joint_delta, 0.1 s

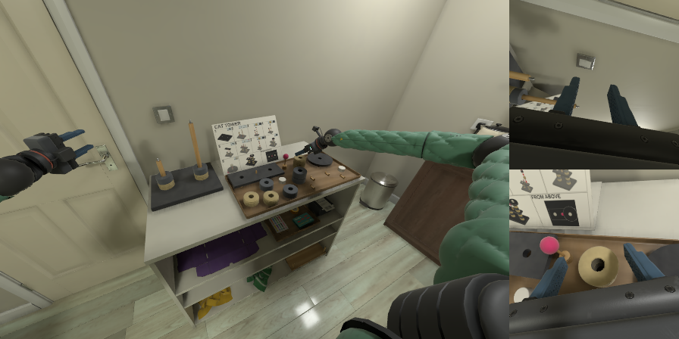R joints 103 76 -117 90 -76 27 -16, 863 -634 978, 70 26 -67, 35 -94 1, 86. L joints 62 67 -57 119 17 -25 -25, 840 295 1221, 90 -43 0, 0 0 100, 44. Torso joints 684. Base. Head -22 34. Camera 143 -35 1461, 76 -31 -57, -38 -93 0

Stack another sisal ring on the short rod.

R487493491493511479489500 L488499505500488503506500 T508 B500500500 E501500
